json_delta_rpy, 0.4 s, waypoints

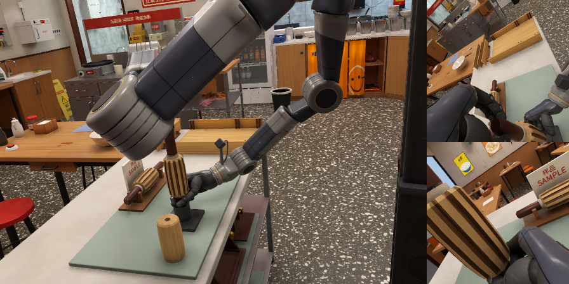R 482 22 82, 8 93 -35, 100 -9 0, 0, tips 16 35 123, 17 53 124, 6 45 62, -10 43 56, -22 42 51. L 479 7 289, 1 1 -100, -54 84 1, 19, tips 16 -29 124, 24 -63 125, 7 -62 125, -10 -41 58, -22 -41 53. Base. Camera -45 722 581, 45 -82 -36, -89 -44 -12

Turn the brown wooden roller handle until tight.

{"right": {"position": {"x": 1.8, "y": -2.4, "z": 0.6}, "rotation": {"roll": 0.0, "pitch": -0.1, "yaw": -0.1}, "thumb": {"thumb_x": -0.3, "thumb_y": 13.8, "thumb_z": -5.0}, "index": {"index_x": 0.8, "index_y": -9.6, "index_z": -3.6}, "middle": {"middle_x": 0.0, "middle_y": 0.0, "middle_z": 0.1}, "ring": {"ring_x": -0.1, "ring_y": 0.2, "ring_z": -0.3}, "little": {"little_x": 0.8, "little_y": -0.8, "little_z": -0.1}}, "left": {"position": {"x": 0.0, "y": 0.0, "z": 0.2}, "rotation": {"roll": -0.5, "pitch": 0.7, "yaw": -44.9}, "grip": 0.04, "thumb": {"thumb_x": 0.0, "thumb_y": -17.0, "thumb_z": -5.0}, "index": {"index_x": -1.0, "index_y": 10.0, "index_z": -3.0}, "middle": {"middle_x": -0.3, "middle_y": 7.0, "middle_z": -3.0}, "ring": {"ring_x": 0.1, "ring_y": -1.3, "ring_z": -1.9}, "little": {"little_x": 0.2, "little_y": -0.2, "little_z": -0.7}}}
